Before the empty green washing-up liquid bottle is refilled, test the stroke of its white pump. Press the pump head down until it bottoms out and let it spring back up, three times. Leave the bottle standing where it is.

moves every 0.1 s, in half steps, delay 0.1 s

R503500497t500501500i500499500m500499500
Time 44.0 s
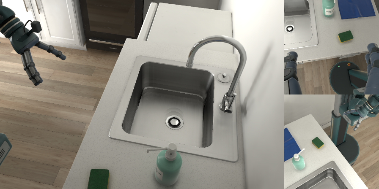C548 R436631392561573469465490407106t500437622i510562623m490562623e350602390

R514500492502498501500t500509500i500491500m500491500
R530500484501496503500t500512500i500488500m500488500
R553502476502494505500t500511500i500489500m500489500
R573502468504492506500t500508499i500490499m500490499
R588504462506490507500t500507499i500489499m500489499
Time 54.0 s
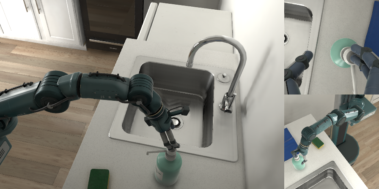C548 R527677365547588498499498400060t500462622i510537623m490537621e444635372

R500506500
R498492499m500500503
R499478497
R497472497
R496478499
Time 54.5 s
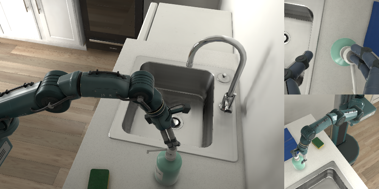C548 R527673365546589499499499400060t500462622i510537623m490537624e445633371

R498484499
Rm500500499
hold
hold
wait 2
Re498486495
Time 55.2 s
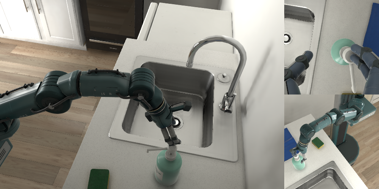C548 R527671365546589500499500400060t500462622i510537623m490537623e445633370

R494490500t500492500i500508500m500507500
R486470499t500484500i500516500m500516500
R477444499t500477500i500523500m500523500
R468420500t500480500i500520500m500520500
R461406500m500512499
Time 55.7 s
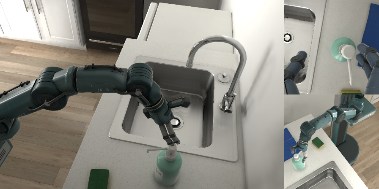C548 R524663365546589500499500400096t500444623i510555624m490555624e442626369

R457404500
R459410501
R463420501
R468438498
R473458498e522516472
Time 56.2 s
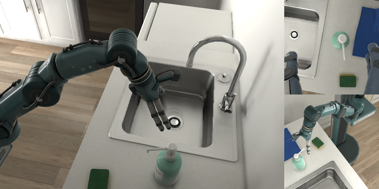C548 R515639366546589499499500400106t500436622i510563623m490563623e441622365

R481476499e518516481
R490492498e507508492
Re501500498
hold
hold
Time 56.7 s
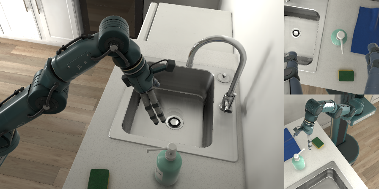C548 R512635365546589500499500400106t500436622i510563623m490563623e443624363

hold
hold
hold
hold
hold
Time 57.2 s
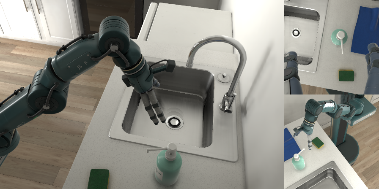C548 R512635365546589500499500400106t500436622i510563623m490563623e443624363

hold
hold
hold
hold
hold
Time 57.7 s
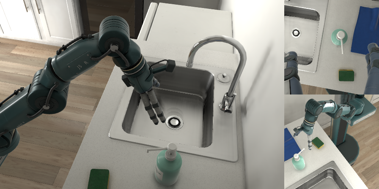C548 R512635365546589500499500400106t500436622i510563623m490563623e443624363

done
